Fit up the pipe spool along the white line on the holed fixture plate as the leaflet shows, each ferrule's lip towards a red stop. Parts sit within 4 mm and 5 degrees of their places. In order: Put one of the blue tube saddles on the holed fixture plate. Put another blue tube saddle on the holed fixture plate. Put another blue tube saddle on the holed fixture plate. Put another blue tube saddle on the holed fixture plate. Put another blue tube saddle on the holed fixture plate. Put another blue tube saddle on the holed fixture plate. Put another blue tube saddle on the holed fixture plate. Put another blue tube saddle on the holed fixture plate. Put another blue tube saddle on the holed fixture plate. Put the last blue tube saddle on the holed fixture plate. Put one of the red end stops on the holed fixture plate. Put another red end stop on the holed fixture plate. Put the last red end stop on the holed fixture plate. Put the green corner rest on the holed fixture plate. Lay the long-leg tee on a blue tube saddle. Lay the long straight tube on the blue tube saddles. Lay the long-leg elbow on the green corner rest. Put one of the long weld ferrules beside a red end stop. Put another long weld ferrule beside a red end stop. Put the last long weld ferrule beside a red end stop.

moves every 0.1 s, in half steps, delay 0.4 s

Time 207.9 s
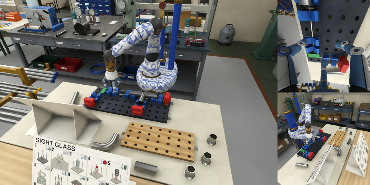C537 R447674494497599510427505432078t500444647i537521647m463522647e518578508

R392506501491530509500e426548482
R392506501491530509500e424548490
R393508499488528510500e420550497
R393510499489528508500
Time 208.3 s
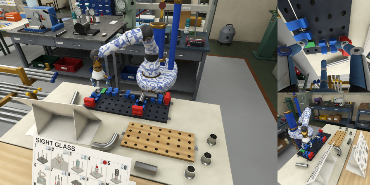C537 R424674494492599507413496451078t500444647i537521647m463522647e503586502

R392514501491528509500
R393518499491526509500
R395524498490522506500
R406534499490520506500
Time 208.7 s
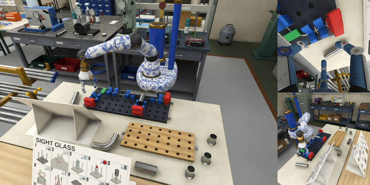C537 R400676494488599503405489471078t500444647i537521647m463522647e485598501

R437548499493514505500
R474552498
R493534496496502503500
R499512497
